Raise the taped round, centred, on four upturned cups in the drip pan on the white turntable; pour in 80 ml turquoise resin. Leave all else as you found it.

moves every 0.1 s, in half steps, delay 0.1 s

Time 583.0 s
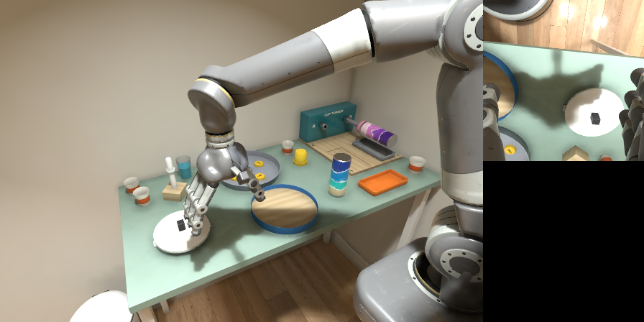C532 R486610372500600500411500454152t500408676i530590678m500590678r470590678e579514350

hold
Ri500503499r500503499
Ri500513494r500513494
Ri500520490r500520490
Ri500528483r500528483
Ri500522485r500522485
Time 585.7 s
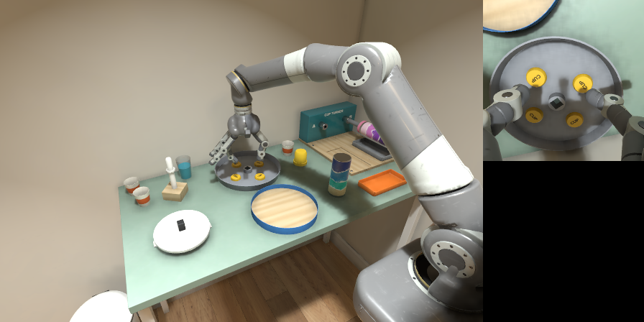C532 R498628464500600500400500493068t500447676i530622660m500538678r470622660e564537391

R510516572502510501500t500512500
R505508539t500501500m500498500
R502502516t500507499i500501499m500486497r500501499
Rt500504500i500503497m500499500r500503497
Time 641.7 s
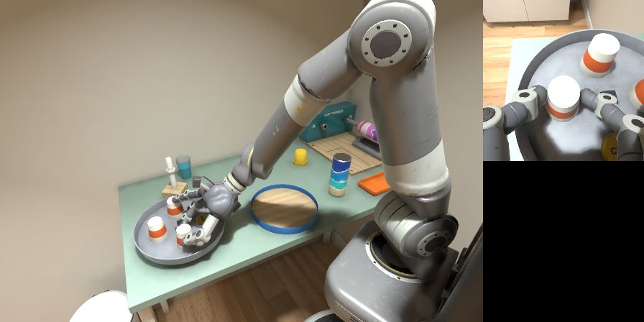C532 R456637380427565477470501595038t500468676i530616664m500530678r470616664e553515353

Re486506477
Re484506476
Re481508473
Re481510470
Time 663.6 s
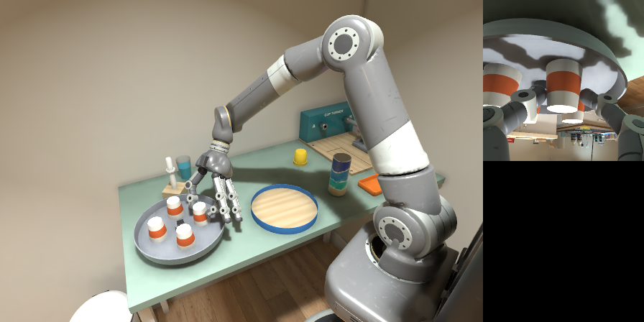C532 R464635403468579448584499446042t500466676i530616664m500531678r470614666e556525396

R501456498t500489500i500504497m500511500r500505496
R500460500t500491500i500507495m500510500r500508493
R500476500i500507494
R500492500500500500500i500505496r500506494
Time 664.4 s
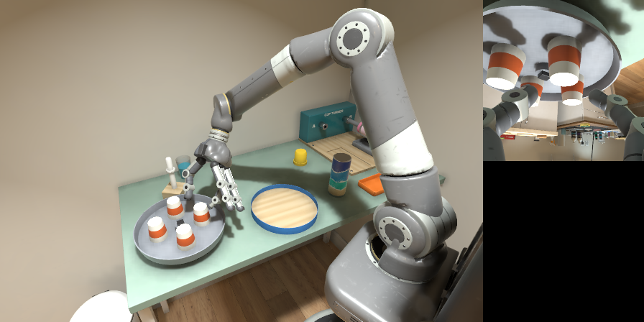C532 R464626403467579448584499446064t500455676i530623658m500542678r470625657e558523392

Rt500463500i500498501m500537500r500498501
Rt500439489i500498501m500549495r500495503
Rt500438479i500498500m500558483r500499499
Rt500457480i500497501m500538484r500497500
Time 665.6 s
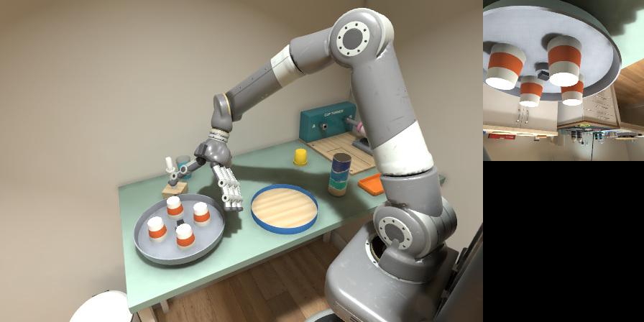C532 R464626403467579448584499446152t500381656i530618660m500619660r470617661e558523392

R546502511512484492500t500512510
R576502519522474490500t500515511i500490507m500490507r500490507
R601504525529468488500t500512508i500489507m500489506r500487508
R614504525533464487500t500513508i500486509m500485509r500487508
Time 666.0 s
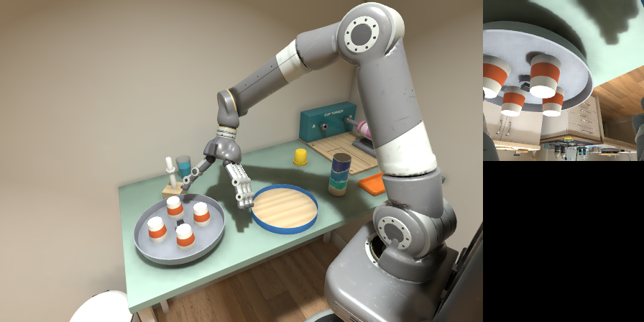C532 R477627406479587455591501458152t500395668i530605669m500606669r470604670e561520388

R618504526533462487500t500513506i500487508m500487508r500488507
R622506528536460489500t500510504i500487505m500490506r500489504
R624506526536460492500t500508502i500488502m500489503r500489502
R622506525537462495500t500503501i500495501m500495501r500494501
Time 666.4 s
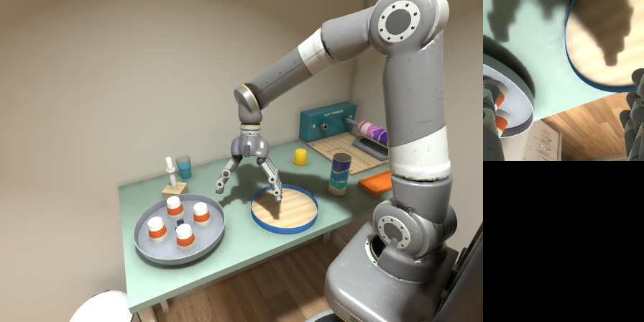C532 R503629413495597475599501486152t500409675i530589678m500591678r470588678e570514375

R613506522535466496500i500496500m500495500r500496500
R590504518527472497500t500503500m500497500
R563504513518480497500t500504500m500497500
R532504509511490499500t500501501m500499500
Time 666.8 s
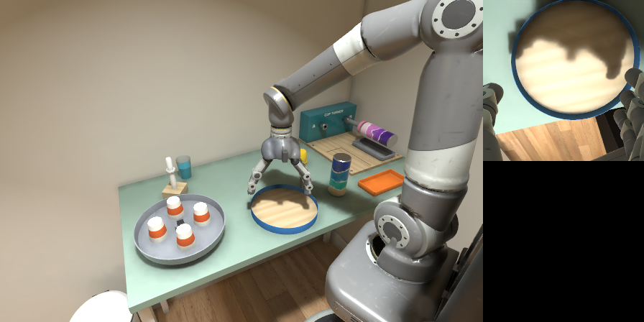C532 R525630418499600497600501510148t500412676i530583678m500584679r470582678e581510357

Rt500507503i500496501m500497501r500496501
Rt500502501i500499500m500499500r500499500
R498500499t500508502i500497501m500497501r500497501
R501504498t500511502i500495501m500495501r500495501
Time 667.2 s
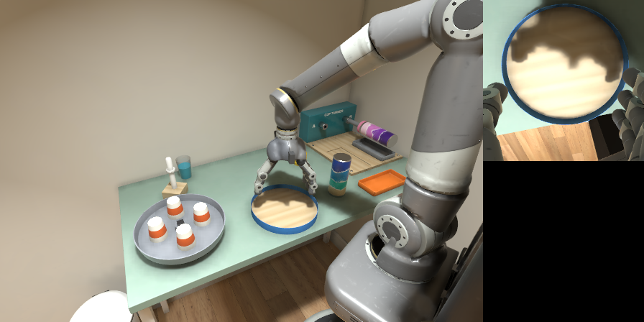C532 R528630418499600500599500512142t500417678i530580679m500581679r470580679e582510353

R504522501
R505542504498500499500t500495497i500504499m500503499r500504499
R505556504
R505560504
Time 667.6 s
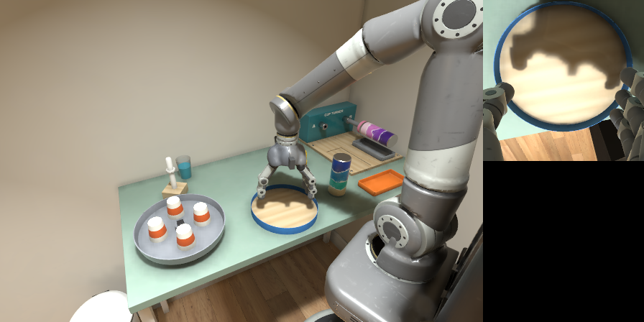C532 R529637419500600500599500512135t500422678i530579679m500580679r470579679e581510356

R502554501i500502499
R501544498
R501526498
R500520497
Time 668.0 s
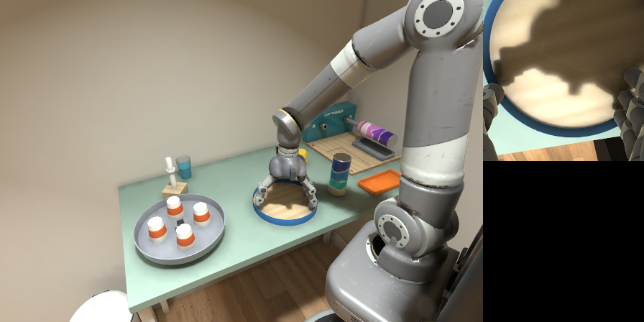C532 R529645419496600500599503513146t500413674i530582678m500582678r470582678e578511363

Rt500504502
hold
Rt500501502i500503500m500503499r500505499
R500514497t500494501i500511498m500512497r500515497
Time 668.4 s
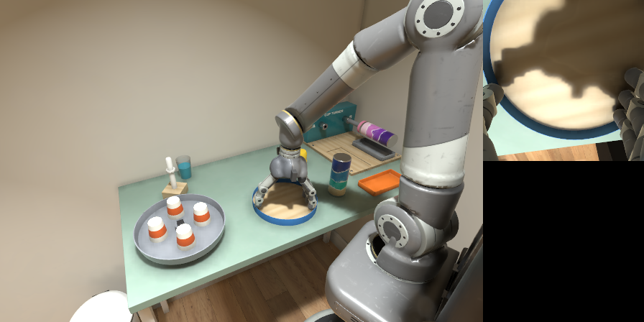C532 R529646420495600500599505513147t500412674i530583678m500583678r470582678e578511363

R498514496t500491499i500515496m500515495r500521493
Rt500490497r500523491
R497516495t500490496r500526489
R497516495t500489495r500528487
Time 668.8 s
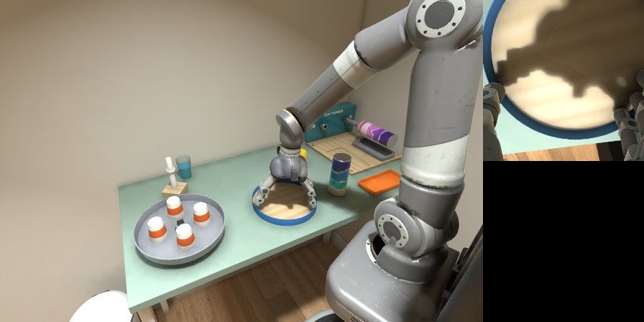C532 R529645420494600500599506513152t500413677i530597674m500597674r470583680e579511363

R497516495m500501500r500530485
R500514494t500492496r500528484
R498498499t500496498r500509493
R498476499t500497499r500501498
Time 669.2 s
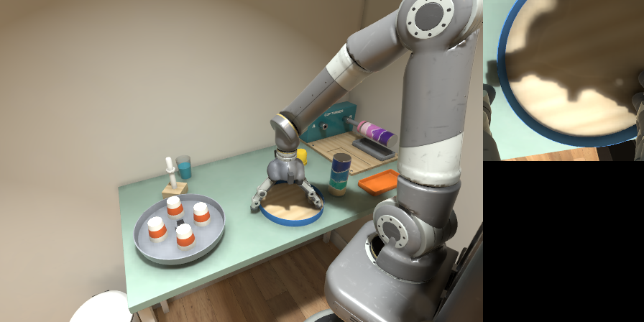C532 R528648419499600500599502512152t500402672i530598674m500598674r470611667e577511365

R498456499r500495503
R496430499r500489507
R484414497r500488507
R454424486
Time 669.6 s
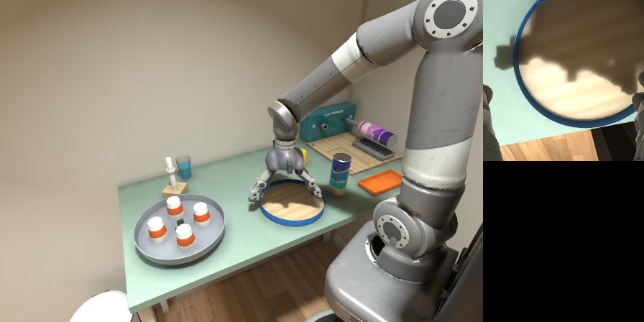C532 R527636419500600500599500512152t500400671i530598674m500598674r470605670e580510359

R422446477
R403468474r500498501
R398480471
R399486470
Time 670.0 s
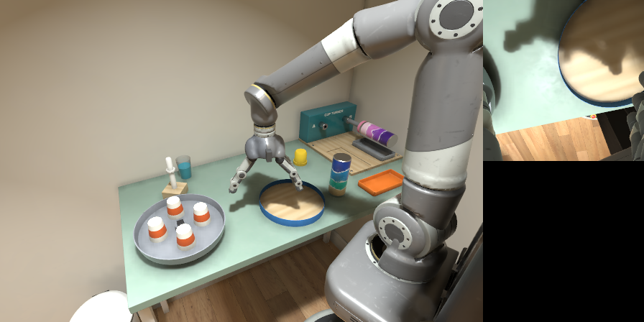C532 R510625414501600500599499512152t500400671i530598674m500598674r470599673e579510358

R399486470
R397486468e459512547
R397486468e455516548
R398486471e450518544
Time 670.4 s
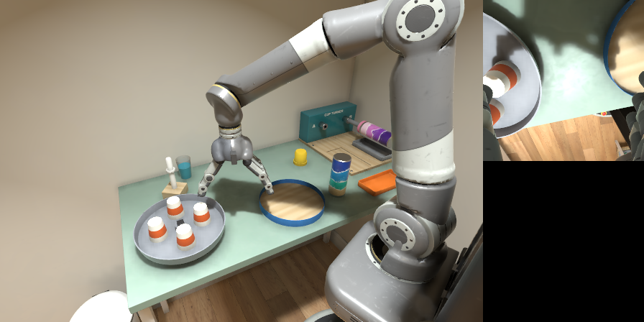C532 R487622407501600500599499512152t500400671i530598674m500598674r470599673e570512367

R399486470
R399488470
R399488470
R399488470
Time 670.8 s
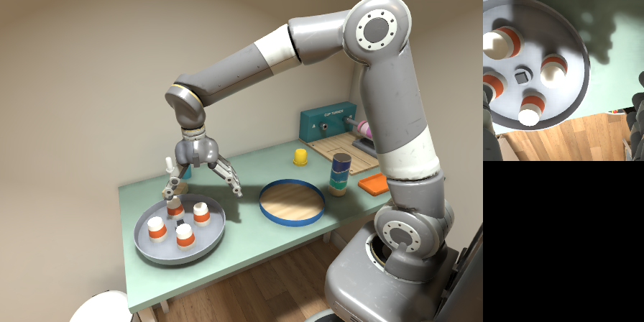C532 R464619400501600500599499512152t500400671i530598674m500598674r470598673e557517377

R405494472
R432512480
R464526490
R487518497
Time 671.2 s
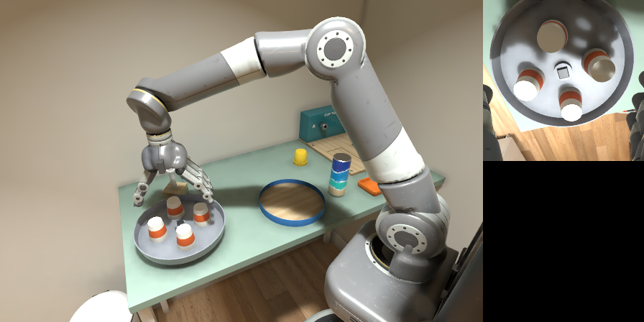C532 R447620395501600500599499512152t500400671i530598674m500598674r470598673e542525381

hold
R500500500
hold
R504500501t500503502i500495503m500496503r500496503
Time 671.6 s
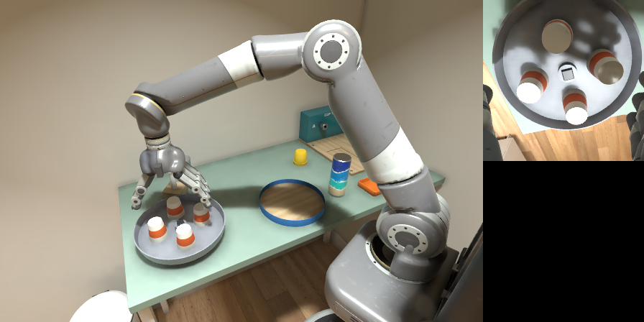C532 R446621394500600500599500512152t500400671i530598674m500598674r470598673e540526382

R523500510t500511504i500487504m500488504r500488504
R548498518t500512504i500487504m500487504r500487504e540480500
R578498529i500490502m500488502r500489502e562468493
R603498540t500501501i500495500r500494501e577460482
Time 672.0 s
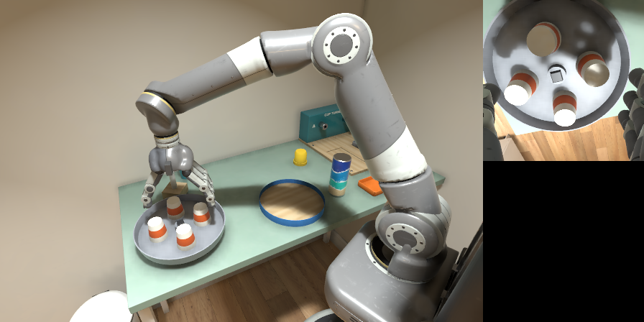C532 R453621397500600500599500512152t500410675i530586678m500587678r470587678e544524381

R616498544t500497500
R622502543t500501500
R622506543t500505500
R621506545
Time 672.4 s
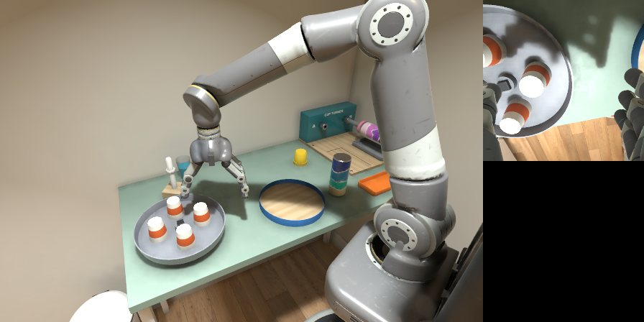C532 R479621407499600500599501512148t500410676i530582678m500582678r470583678e562515375

R619510546t500501500i500499500r500499500
R619514546t500504502i500497501m500498501r500497501
R620518545t500501500i500501500m500501500r500499500
R619520543i500501500m500501500r500501500
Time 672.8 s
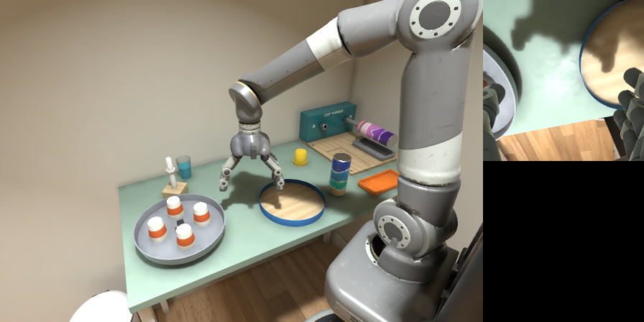C532 R505624417499600500599501512144t500414677i530581678m500581678r470581678e575511364

R615522542t500500499
R606522540
R584518531
R558514522
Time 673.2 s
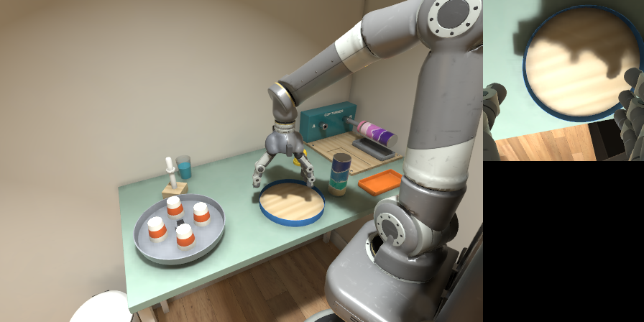C532 R530629426499600500599501512144t500415676i530582678m500582678r470583678e581510358

R528506511
hold
R500500500
R500500500
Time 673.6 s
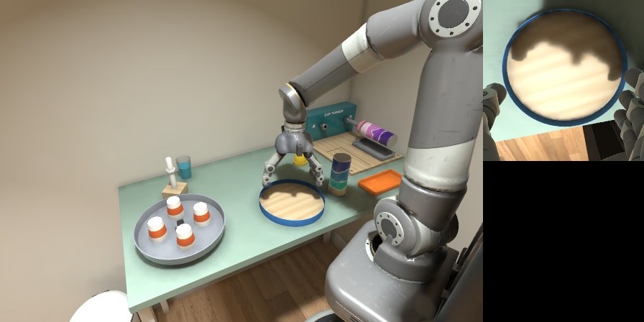C532 R535630428500600500599500512144t500415676i530582678m500582678r470583678e581510357

R500504500
R503522497
R507542495
R508554497
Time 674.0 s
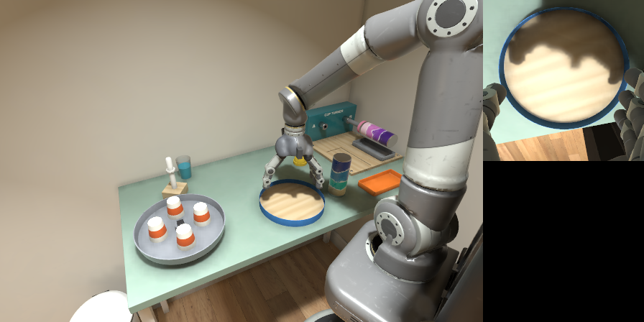C532 R535634427500600500599500512144t500415676i530582678m500582678r470583678e581510358

R505560497
R501554498
R501544498
R501524498
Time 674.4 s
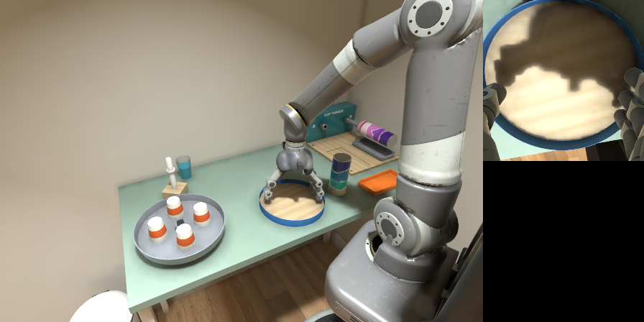C532 R536646427500600499599500512144t500415676i530582678m500582678r470583678e579511366

hold
hold
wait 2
Rt500493501i500507501m500508500r500508500
R497502500t500486497i500516496m500516496r500515496
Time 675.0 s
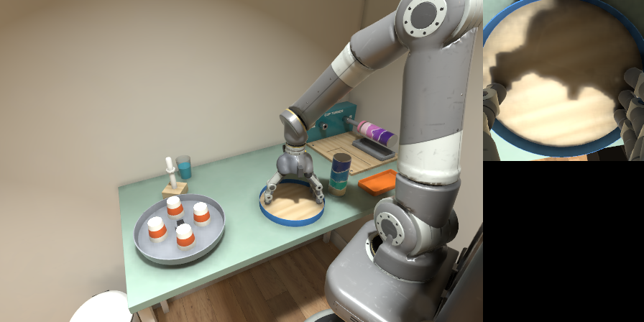C532 R537648427500600500599500512144t500415676i530582678m500582678r470583678e578511368

Rt500488496
R497502500t500492496i500511495r500508496
Rt500490495i500511495r500507496
R497502500501500498500t500489494i500511494m500501499r500508496
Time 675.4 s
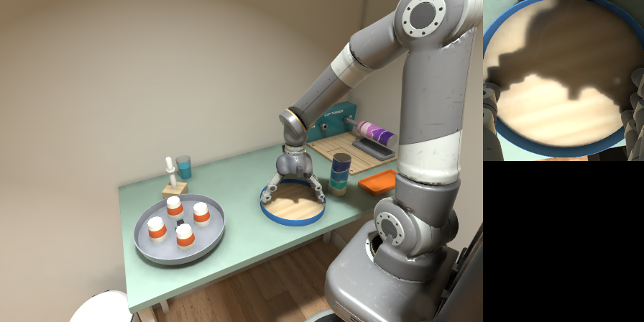C532 R536648427500600500599500512152t500408676i530591677m500597675r470593677e578511368

Rt500488493i500513493r500509495
R497502500t500486492i500514493r500510495
Rt500485491i500515492r500511494
R498502499t500483490i500516491r500511494
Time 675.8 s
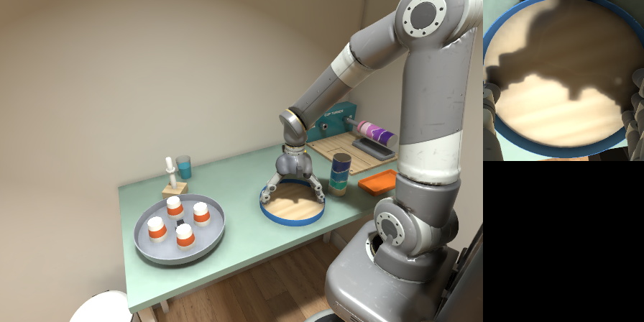C532 R536648427499600500599501512152t500408675i530592677m500598674r470593676e578511368

Rt500481490i500517491r500512494
R497500500t500481490i500518491r500513494
R497480500i500520490r500514493
R498456499i500521490r500515493
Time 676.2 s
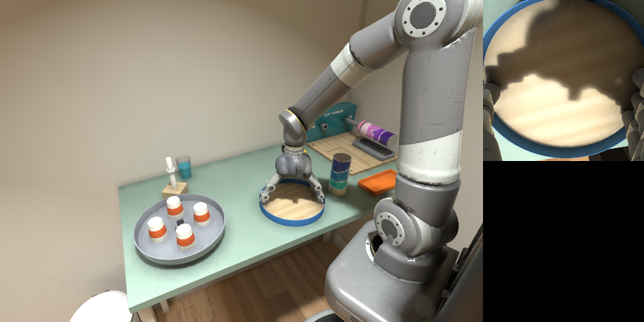C532 R535648427499600500599501512152t500408674i530592676m500598674r470593676e578511368

R501442498i500522489r500516492
R500444500i500522488r500516492
R499466502i500523487r500516491
R500488500t500480490r500517491
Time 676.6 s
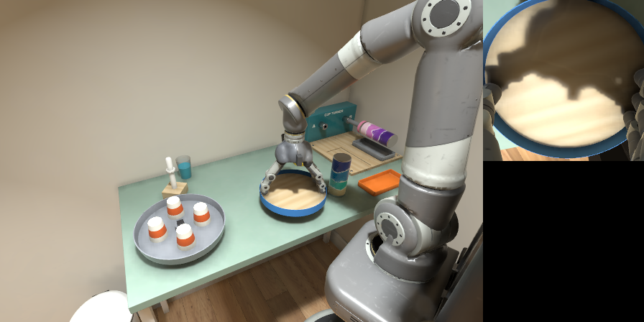C532 R535636427500600501599500512152t500410675i530593676m500598674r470595675e580510360

Ri500524486
Ri500524486r500517491
Rt500478489i500524485r500516491
Rt500477488r500516491
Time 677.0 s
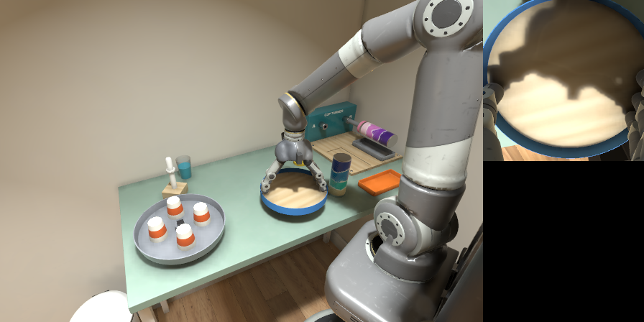C532 R535636427500600500599500512152t500412676i530596675m500598674r470597674e581510360

Rt500476488i500523485
Rt500475487i500524485r500516491
Ri500524485
Rt500473486i500524485
Rt500473485r500516490
Rt500472484i500525484
Rt500471483r500516490
Rt500470483
Rt500470483i500526484
Rt500469482
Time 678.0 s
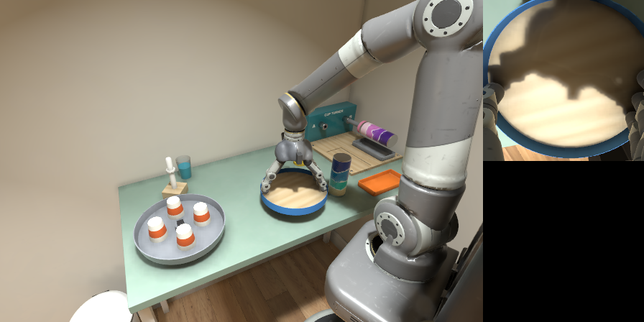C532 R535636427500600500599500512152t500412676i530596675m500598674r470597674e581510360

Ri500527483
Rt500468481r500517490
Rt500467481i500528483
Rt500467480i500528482
Rt500467480i500529482
Rt500467479i500531480r500519489
Rr500520489
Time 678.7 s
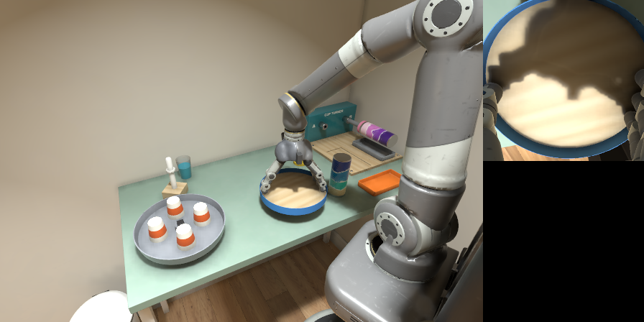C532 R535636427500600500599500512152t500410676i530594676m500598674r470596675e581510360

Rt500467479i500532479
Ri500533479r500521489
Ri500533478r500521488
R500482500t500465479
R498460499i500533476r500520487
R475444492t500465478r500521487
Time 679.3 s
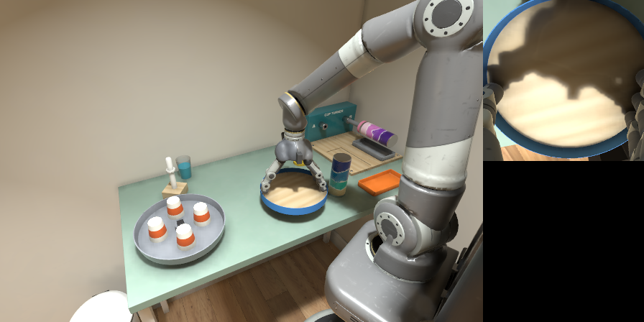C532 R535635427500600500599500512152t500411676i530595676m500598674r470597675e581510359

R446442482i500536476
R422458474i500536475r500523486
R409480468i500535475r500522486
R403494465t500464478i500535475
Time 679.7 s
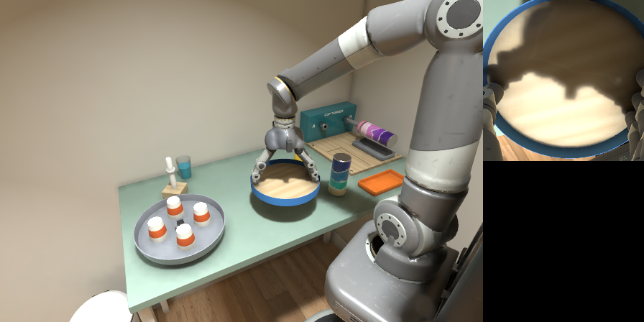C532 R525623423500600501599499512152t500412676i530596675m500598674r470597674e581510355

R400498465i500536475
R401498464t500463477i500536475
R401496464r500522487
R401496464i500536474
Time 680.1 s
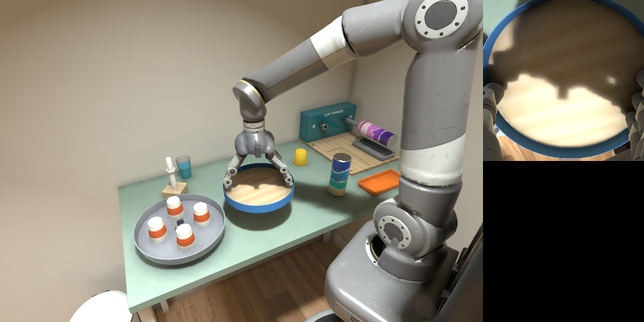C532 R503623415501600501599499512152t500412676i530596675m500598674r470597674e575511363

R401496467t500462476i500536473e458516548
R401496467i500537473r500522486
R403496465
R401498464i500537473
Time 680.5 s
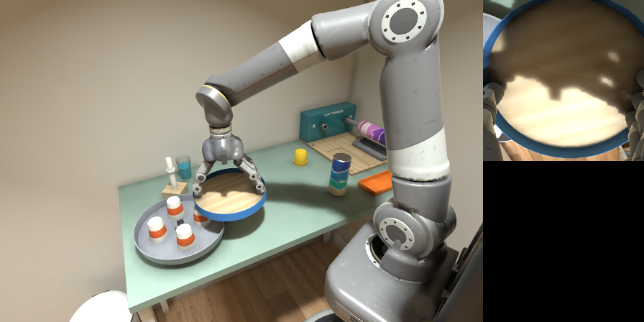C532 R481622408501600500599499512152t500412676i530596675m500598674r470598674e565514374

R403498465t500461476
R404496466i500537472
R404496466
R417498470
